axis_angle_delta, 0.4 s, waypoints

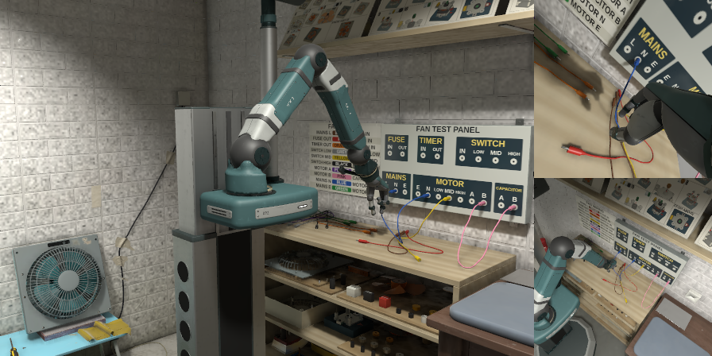R 82 543 112, 0 0 -100, 7 100 0, 14, tips 15 27 124, 15 68 126, 7 44 75. Base. Camera 1090 -817 457, -76 64 -14, 65 76 -1

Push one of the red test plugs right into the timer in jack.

position: 0.1 0.0 0.0; rotation: 0.02 0.91 -0.41 0.2; gripper: 1.4; thumb: -0.1 -0.1 0.0; index: 0.0 0.0 -0.1; middle: 0.0 0.0 -0.1
base: 6.6 0.0 0.6
